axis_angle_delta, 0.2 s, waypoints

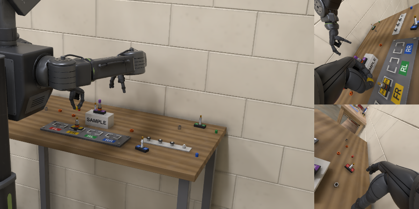R 652 -129 1013, 0 0 -100, 43 90 0, 81, tips 13 -11 103, 20 89 104, 5 89 105, -8 33 55, -18 33 50. L 405 -54 979, 0 1 -100, -87 50 0, 5, tips 13 -28 104, 20 -46 105, 5 -46 105, -8 -35 49, -18 -34 44. Base. Camera -1048 -973 1567, 89 33 -31, 37 -93 5

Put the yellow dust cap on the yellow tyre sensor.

right position: 0.0 0.1 0.0; rotation: -0.98 0.19 0.11 0.1; thumb: 0.0 0.1 0.0; index: 0.0 0.0 0.1; middle: 0.0 0.0 0.0; ring: 0.0 0.0 0.0; little: 0.0 0.0 -0.1
left position: 0.0 -0.4 -2.6; rotation: -0.85 -0.07 -0.52 0.7; gripper: 0.0; thumb: -0.1 -0.4 -0.1; index: -0.1 0.2 -0.1; middle: 0.0 0.2 -0.1; ring: 0.0 0.0 0.1; little: 0.0 0.0 0.0
base: 0.0 0.0 0.0
